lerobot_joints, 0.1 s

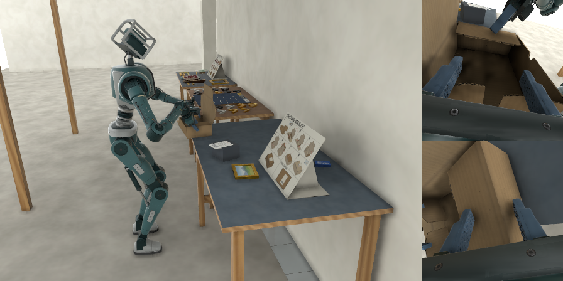R joints 23 46 -45 131 38 -67 69, 406 -104 897, 48 44 -76, 1 -87 -50, 55. L joints 27 49 -51 93 -37 56 -100, 408 99 902, -1 -99 -11, -100 1 0, 81. Torso joints 410. Base. Camera 172 -2210 1567, 14 93 -34, 99 -16 -2
{"right_j1.pos": 23.4, "right_j2.pos": 46.2, "right_j3.pos": -45.1, "right_j4.pos": 130.9, "right_j5.pos": 37.8, "right_j6.pos": -67.4, "right_j7.pos": 69.5, "right_grip.pos": 50, "left_j1.pos": 26.9, "left_j2.pos": 49.2, "left_j3.pos": -50.8, "left_j4.pos": 92.6, "left_j5.pos": -37.1, "left_j6.pos": 56.2, "left_j7.pos": -100.3, "left_grip.pos": 73, "t1.pos": 410.3, "forward.pos": 0.0, "left.pos": 0.0, "turn_left.pos": 0.0}

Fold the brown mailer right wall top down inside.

{"right_j1.pos": 23.5, "right_j2.pos": 46.1, "right_j3.pos": -45.2, "right_j4.pos": 130.6, "right_j5.pos": 37.9, "right_j6.pos": -67.6, "right_j7.pos": 69.4, "right_grip.pos": 50, "left_j1.pos": 26.3, "left_j2.pos": 49.0, "left_j3.pos": -51.2, "left_j4.pos": 91.8, "left_j5.pos": -37.6, "left_j6.pos": 56.7, "left_j7.pos": -101.2, "left_grip.pos": 75, "t1.pos": 409.5, "forward.pos": 0.1, "left.pos": -0.1, "turn_left.pos": 0.0}
